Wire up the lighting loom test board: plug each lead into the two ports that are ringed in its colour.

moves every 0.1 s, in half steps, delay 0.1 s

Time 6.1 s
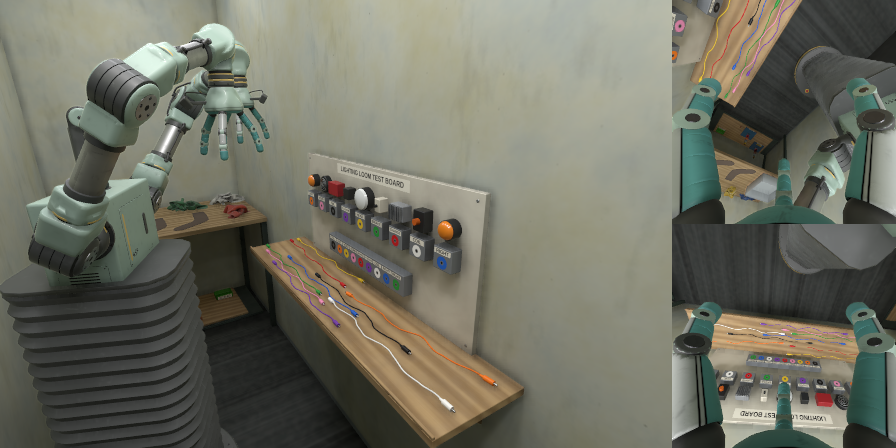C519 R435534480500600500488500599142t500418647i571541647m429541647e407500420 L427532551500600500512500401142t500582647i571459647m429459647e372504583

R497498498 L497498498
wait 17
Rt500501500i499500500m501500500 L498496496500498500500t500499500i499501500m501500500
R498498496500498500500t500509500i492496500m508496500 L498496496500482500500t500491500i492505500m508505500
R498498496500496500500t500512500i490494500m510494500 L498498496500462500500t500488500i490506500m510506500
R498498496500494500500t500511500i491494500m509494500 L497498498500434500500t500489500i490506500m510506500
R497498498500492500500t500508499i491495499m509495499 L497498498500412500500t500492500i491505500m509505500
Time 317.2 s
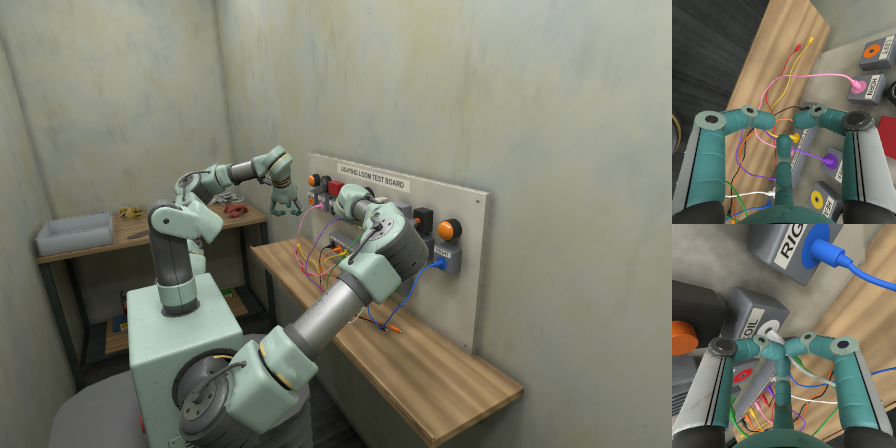C519 R547606478562571534438571466001t500493629i509504632m491504632e525566389 L458596553501581559501441581022t500519633i516490632m483490633e391568524

R520496509
R525494509502500497500
R523496508
hold
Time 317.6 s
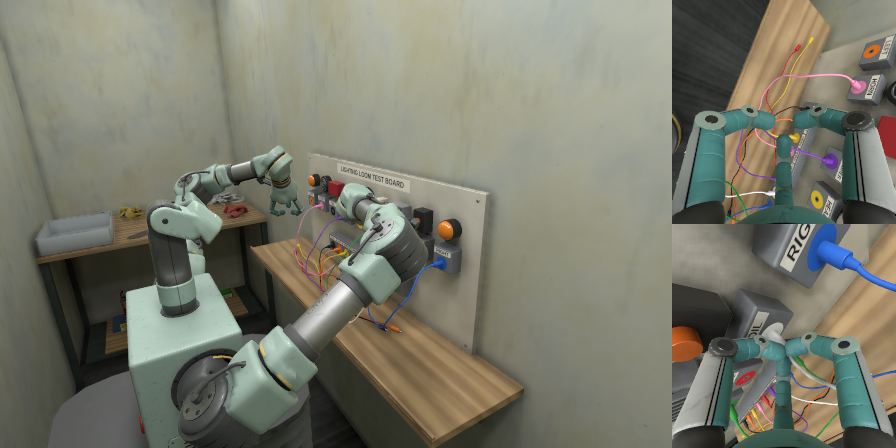C519 R549606479562570534439571466002t500495628i509505632m491505632e525567390 L458595553501581559501441581022t500519633i516490632m483490633e391568524

R507498499i488493492
R497500494
R495500493
R495500493
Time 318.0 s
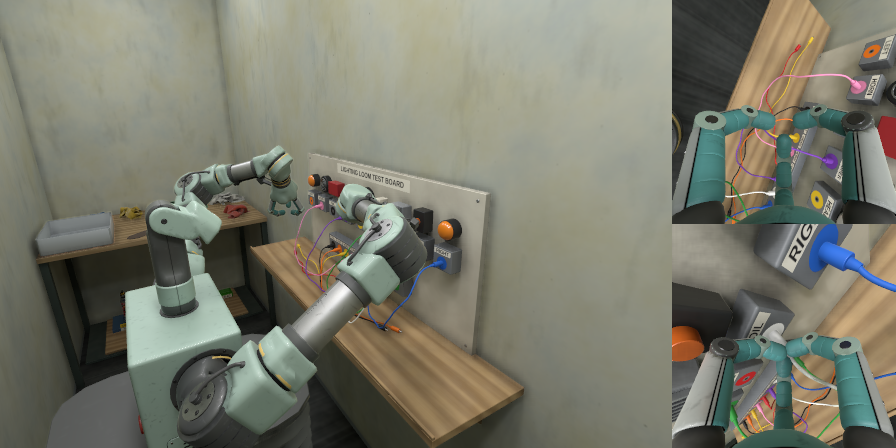C519 R549606479563569534439572466001t500494629i509505632m491505632e525566390 L458596553501581559501441581022t500519633i516490632m483490633e391568524

Rt500503499
Rm511495492
Rt500502499i490495493m510496493
Rt500501500i491496494m508497494
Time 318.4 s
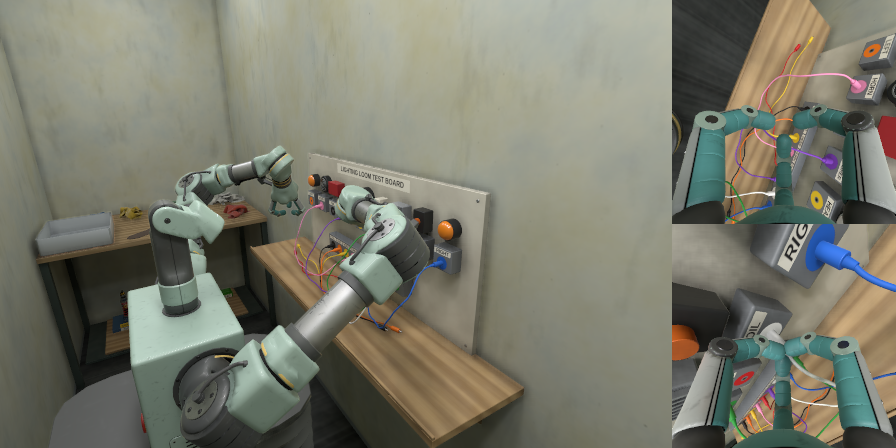C519 R549607479563569534439572466001t500493629i509504632m491504632e525566389 L458596553501581559501441581022t500519633i516490632m483490633e391568524

hold
R498496496
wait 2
Re506512506
Re511520509
Re516528509
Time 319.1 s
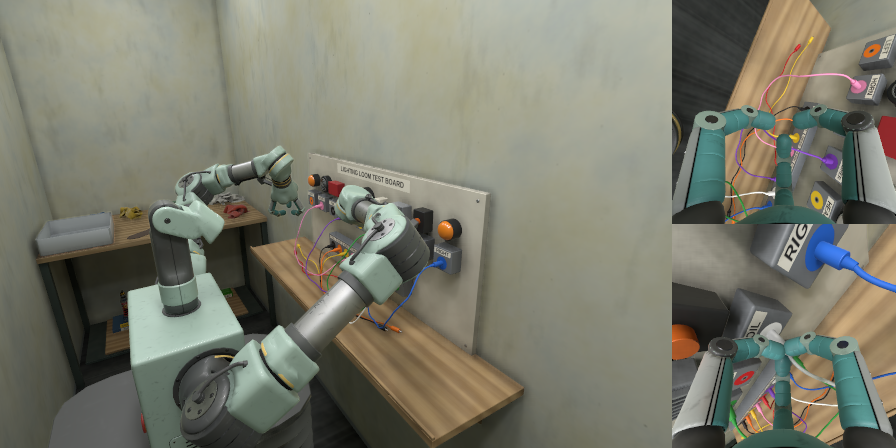C519 R548606479563569534439572466001t500493630i509503633m491504632e526567389 L458596553501581559501441581022t500519633i516490632m483490633e390568524

Rt500501500i493498495m507498495
Rt500496501i499501497m502501497e509520508
Rt500490503i505505500m495505500
Rt500488503i508506500m493506500
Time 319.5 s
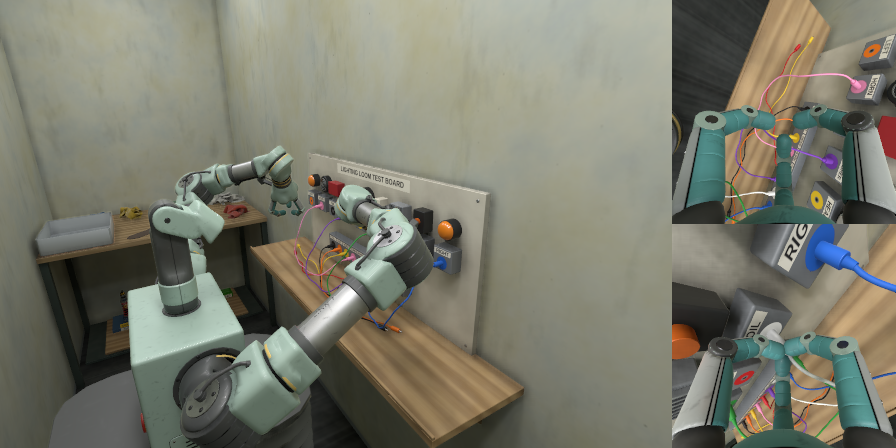C519 R548606479563569534439572466003t500491630i509504632m491504632e528570390 L458596553501581559501441581022t500519633i516490632m483490633e390568524

R498496496t500490502i508506501m492506501
Rt500495501i505503501m495503501
hold
Rt500497501
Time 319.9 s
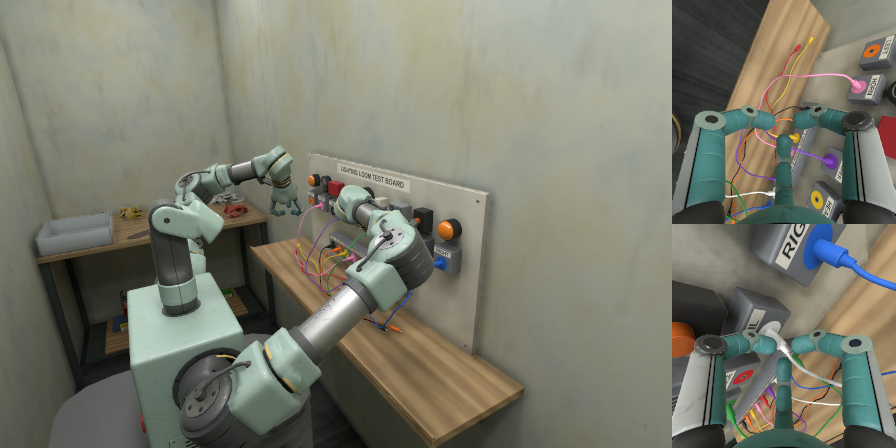C519 R548607479563569534439572466022t500482632i517510633m483510632e528571390 L458596553501581559501441581022t500519633i516490632m483490633e390568524

hold
R498494496
R494492494
R489488491
R483482486
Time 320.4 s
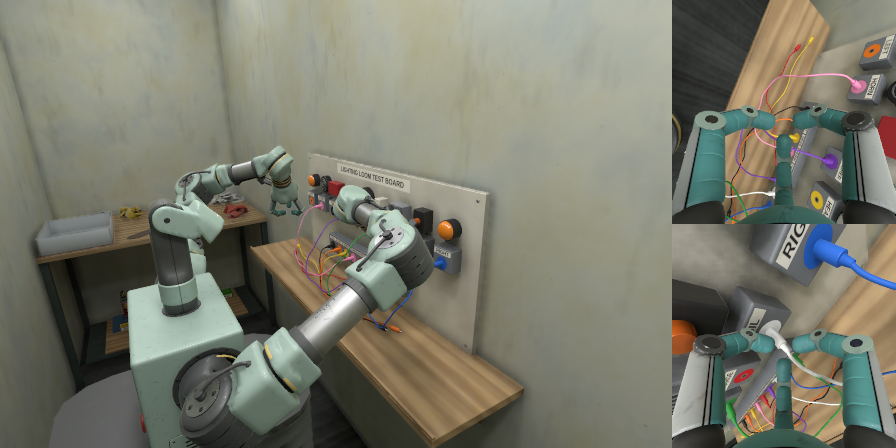C519 R547606478563569535440572466023t500480633i517510633m483510633e527570390 L458596553501581559501441581022t500519633i516490632m483490633e390568524

R472474480t500501500
R469464469500504500500
R470456455501508503500
R480452438501514503500
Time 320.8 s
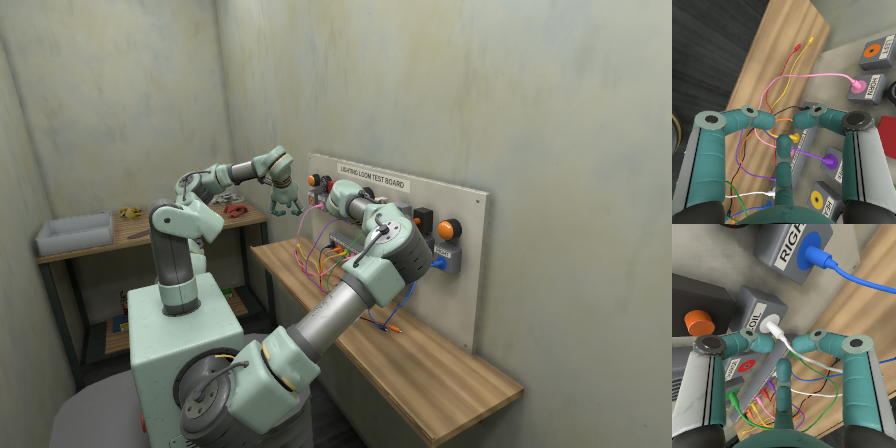C519 R543601474564569533439572468023t500480633i517510633m483510633e525565387 L458596553501581559501441581022t500519633i516490632m483490633e390568524

R491450422498518503500
R506450404498524503500
R516452394498528503500
R521456386498532503500
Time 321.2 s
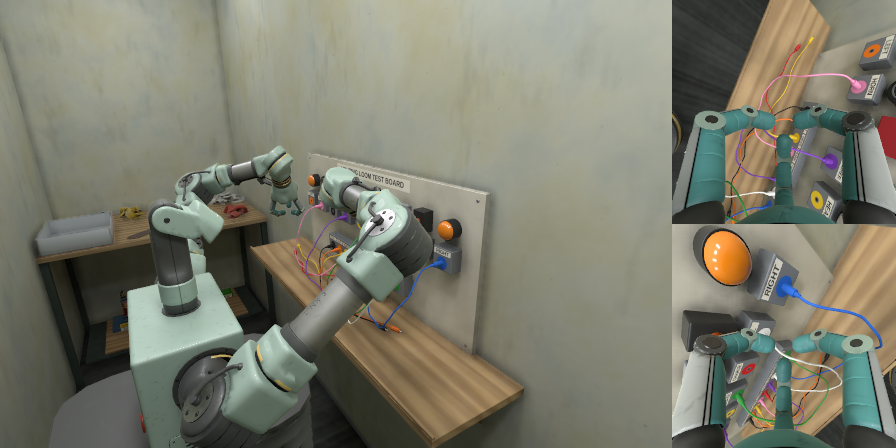C519 R543592459566571525434571476023t500480633i517510633m483510633e523557377 L458596553501581559501441581022t500519633i516490632m483490633e391568524

R524460385498534503500
R523466382498534503500
R524474385500534504500
R525482383500532504500
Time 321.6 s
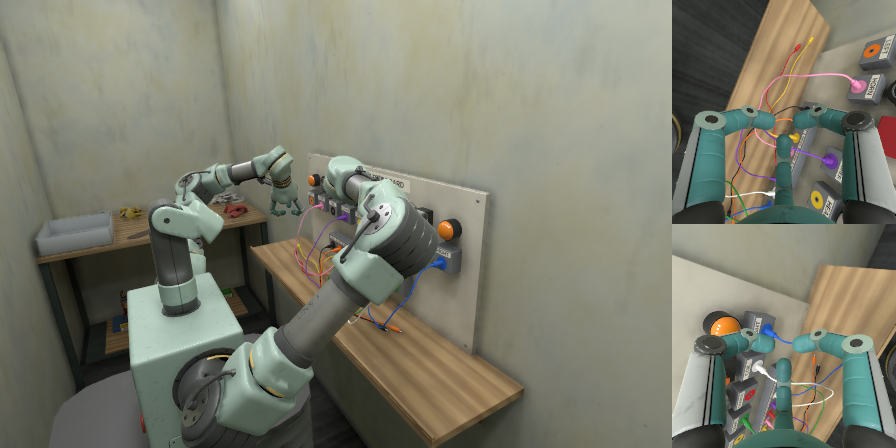C519 R547586438568572510429569489023t500480633i517510633m483510633e522552363 L458596553501581559501441581022t500519633i516490632m483490633e391568524

R525490383500532504500
R525494383500532504500
R525498383500532504500
R524498385500532504500
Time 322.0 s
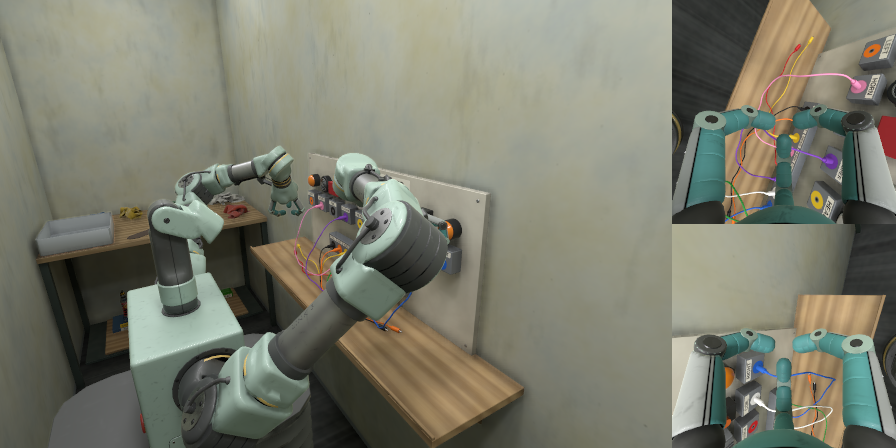C519 R552585417567574497426567504023t500480633i517510633m483510633e521550349 L458596553501581559501441581022t500519633i516490632m483490633e391568524

R523498382500532504500
R525496383500532504500
R525496383500532504500 L499496497
R525498383500532504500
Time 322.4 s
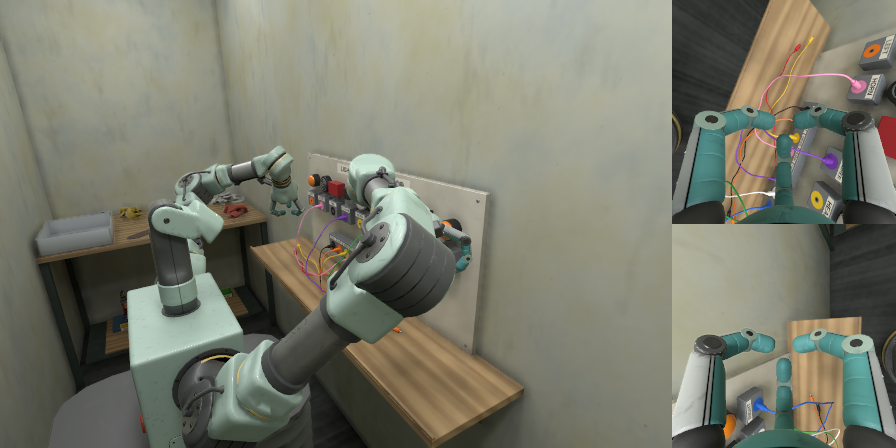C519 R556585396563576485426565518023t500480633i517510633m483510633e519550336 L458596553501581559501441581022t500519633i516490632m483490633e390568524

R525498383501532503500
R525498383501532503500
R525498383501532503500
R525498383501532503500
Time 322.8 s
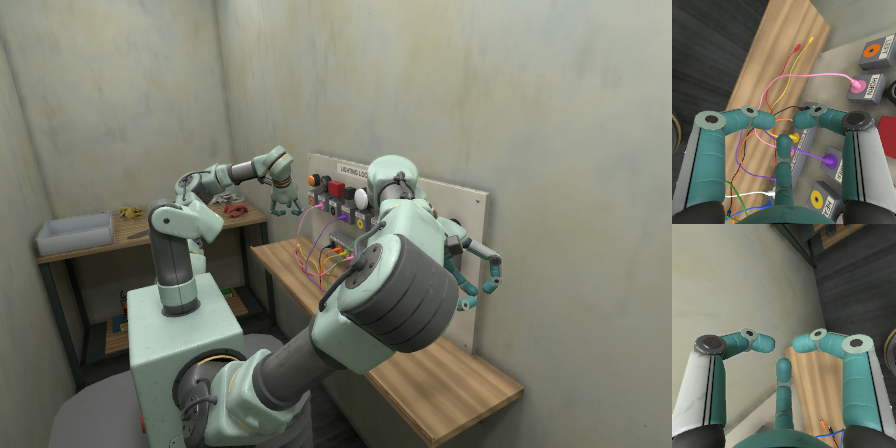C519 R561585376557577474430563533023t500480633i517510633m483510633e515552323 L458595553501581559501441581022t500519633i516490632m483490633e391568524

R525498383501530503500
R524500385502530504500e486520444
R524506385502532504500e489526446
R524512385502532504500e492528449
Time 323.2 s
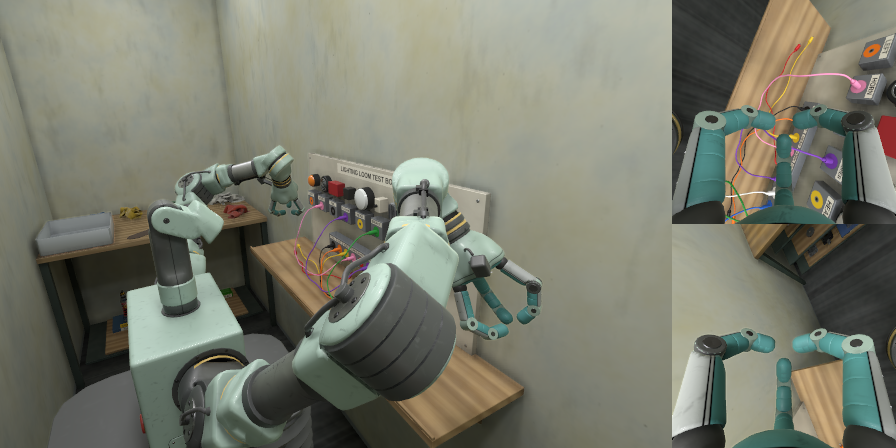C519 R565586355550579465436561547023t500480633i517510633m483510633e512556311 L458595553501581559501441581022t500519633i516490632m483490633e391568524

R526518384501532503500
R526522384501530503500
R524526385501526503500
R522526393502520501500
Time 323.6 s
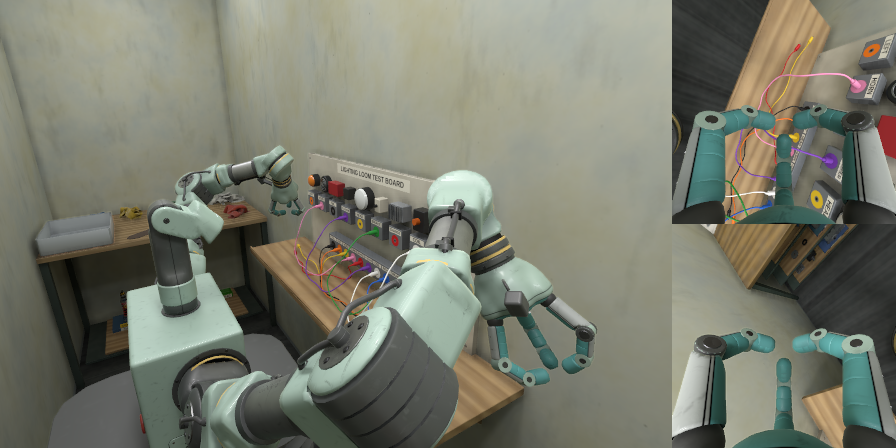C519 R570590334541581457445559559023t500480633i517510633m483510633e510561302 L458595553501581559501441581022t500519633i516490632m483490633e391568524

R517522404500514500500
R516518424500510500500
R510512446e499528477
R504506468e503522486
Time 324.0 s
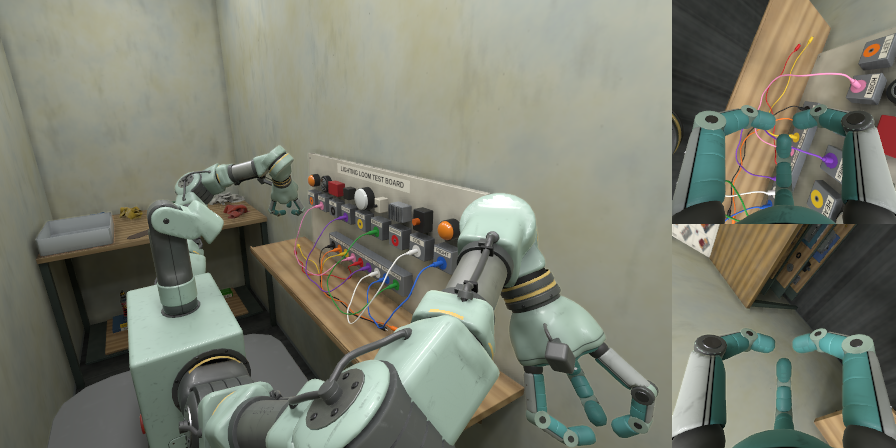C519 R573594319537581455449558563023t500480633i517510633m483510633e508567295 L458595553501581559501441581022t500519633i516490632m483490633e391568524

hold
hold
hold
hold
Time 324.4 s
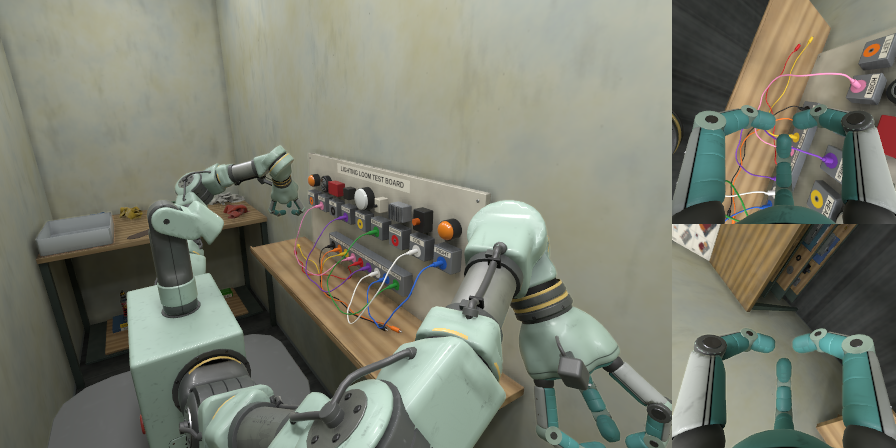C519 R573595318537581455449558563023t500480633i517510633m483510633e508568293 L458595553501581559501441581022t500519633i516490632m483490633e391568524

hold
hold
R499498502
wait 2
R497496501
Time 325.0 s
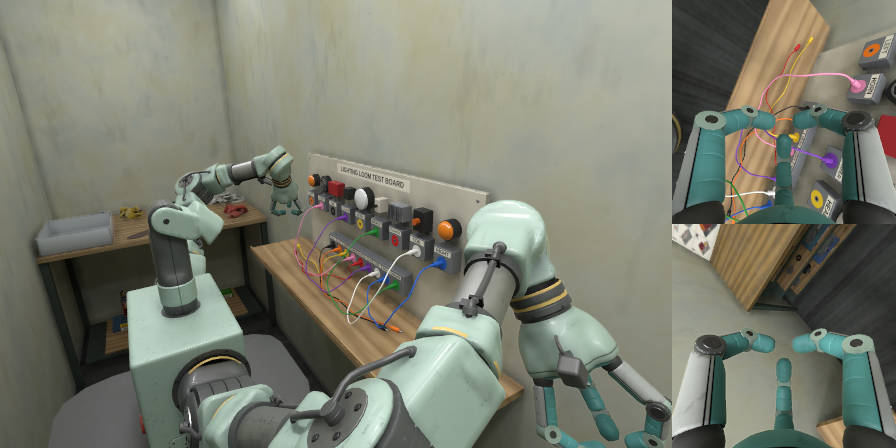C519 R573595318537581455449559563023t500480633i517510633m483510633e508568294 L458595553501581559501441581022t500519633i516490632m483490633e391568524

hold
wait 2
B500503500
B500510500
B500518500
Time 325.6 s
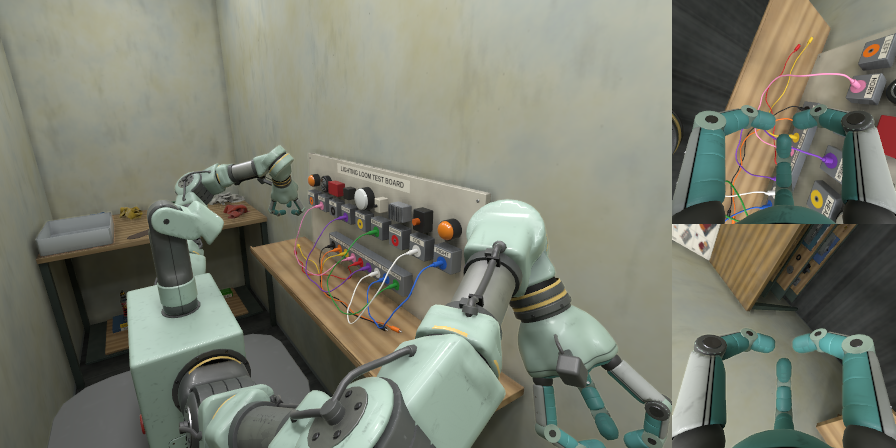C519 R573595319537581455449558563023t500480633i517510633m483510633e507568295 L458595554500581559501441581022t500519633i516490632m483490633e390568525

B500525500
B500531500
B500538499
B500545499
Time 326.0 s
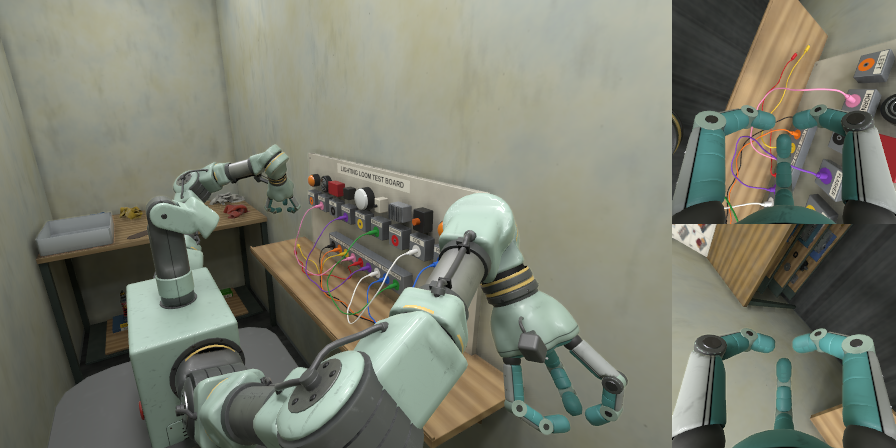C519 R567594330537581455449559563023t500480633i517510633m483510633e501568306 L452595565501581559501441581022t500519633i516490632m483490633e384568536

B500551500
B500556500
B500560500
B499565499
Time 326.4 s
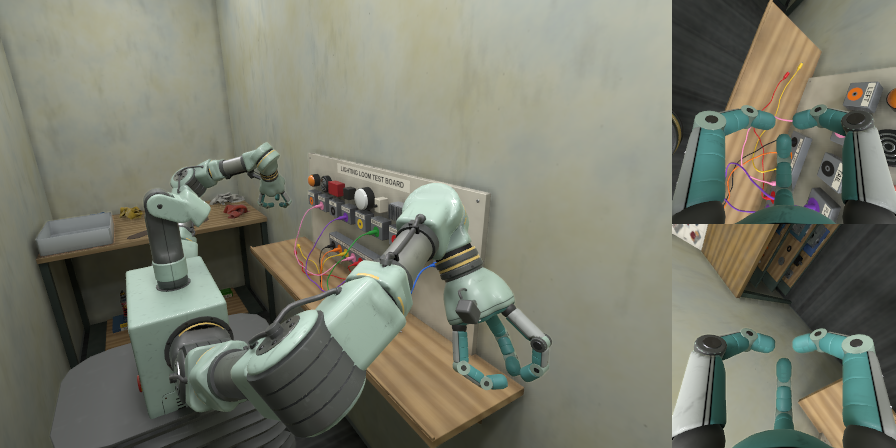C519 R557595346537581455449558563023t500480633i517510633m483510633e493568320 L443595581501581559501441581022t500519633i516490632m483490633e376568550

B499569500
B500572499
R495496502 B500574500
B500576500
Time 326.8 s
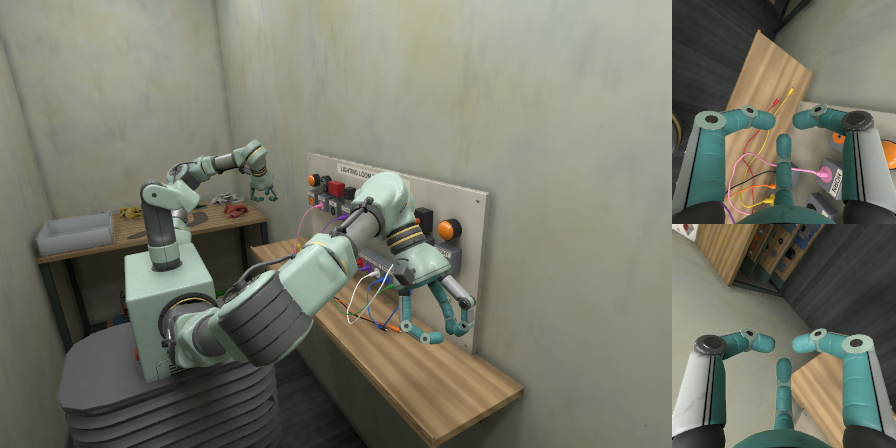C519 R541594374537581455449559563023t500480633i517510633m483510633e475568350 L427595609501581559501441581022t500519633i516490632m483490633e359568581

B500577500
B500577499
B500577499
B499576499
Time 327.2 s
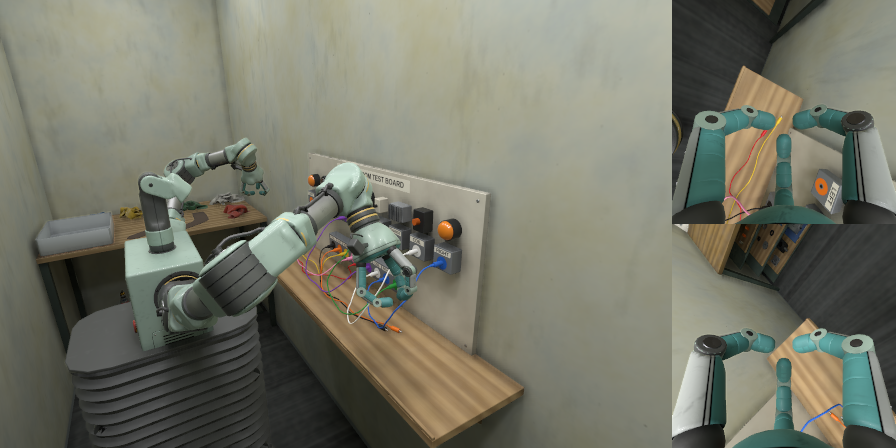C519 R527594398537581454449559563023t500480633i517510633m483510633e464568371 L413595634501581559501441581022t500519633i516490632m483490633e347568601

B500574500
B500571500
B500568500
B499564499
